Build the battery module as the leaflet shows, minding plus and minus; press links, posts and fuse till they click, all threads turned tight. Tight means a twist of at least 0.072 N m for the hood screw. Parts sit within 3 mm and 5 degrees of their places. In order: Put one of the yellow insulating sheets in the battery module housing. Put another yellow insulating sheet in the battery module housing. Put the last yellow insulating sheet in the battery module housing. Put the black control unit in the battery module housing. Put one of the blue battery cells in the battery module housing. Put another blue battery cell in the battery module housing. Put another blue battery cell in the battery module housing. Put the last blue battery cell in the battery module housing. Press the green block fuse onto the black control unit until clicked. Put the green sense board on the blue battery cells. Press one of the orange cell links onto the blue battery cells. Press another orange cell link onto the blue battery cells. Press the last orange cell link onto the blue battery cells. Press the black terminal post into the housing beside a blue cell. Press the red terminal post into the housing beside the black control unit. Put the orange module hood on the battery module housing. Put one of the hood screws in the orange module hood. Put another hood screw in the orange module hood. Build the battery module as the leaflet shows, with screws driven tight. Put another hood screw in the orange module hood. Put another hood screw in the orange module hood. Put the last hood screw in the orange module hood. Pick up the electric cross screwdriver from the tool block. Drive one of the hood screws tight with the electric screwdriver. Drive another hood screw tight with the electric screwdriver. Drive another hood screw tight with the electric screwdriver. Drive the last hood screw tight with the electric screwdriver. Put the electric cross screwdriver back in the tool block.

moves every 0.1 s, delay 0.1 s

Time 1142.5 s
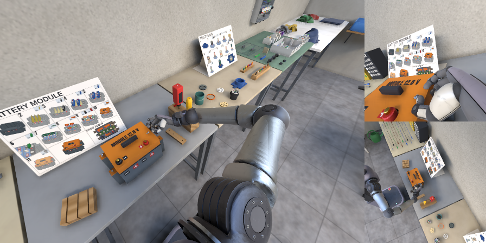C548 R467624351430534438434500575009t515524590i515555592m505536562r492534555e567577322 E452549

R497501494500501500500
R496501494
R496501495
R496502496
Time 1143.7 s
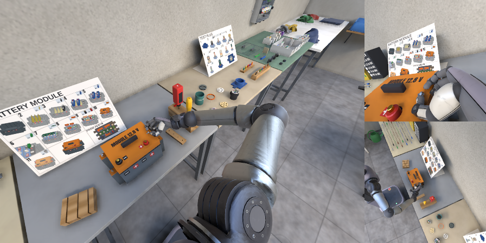C548 R466626348429534438434500575009t515524590i515555592m505536562r492534555e566576323 E452549

hold
hold
Rt499500500
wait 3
Rt499503500i500496500
Rt499504500i500495500
Ri501495500
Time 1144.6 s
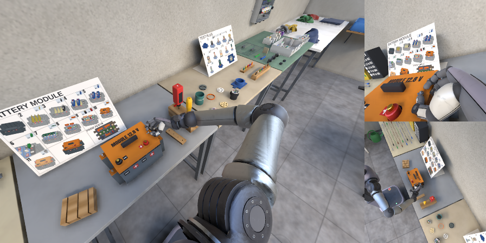C548 R466626348429534438434500575008t515525590i515554592m505536562r492534555e566576323 E452549

Ri501494500
Ri501495500
Rt499502500i500495500
Rt499503500i500495499
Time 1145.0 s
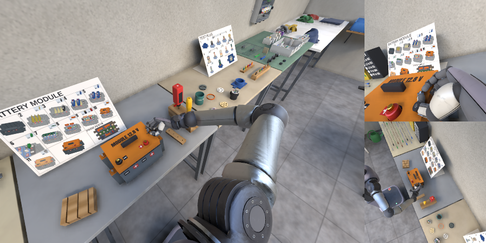C548 R466626348429534438434500575001t515528591i516547592m505536562r492534555e566576323 E452549

Rt499504500
Rt499501499i500498499
Rt500504497i501496498m500500499r500500499
Ri501496497m500500497r500500497
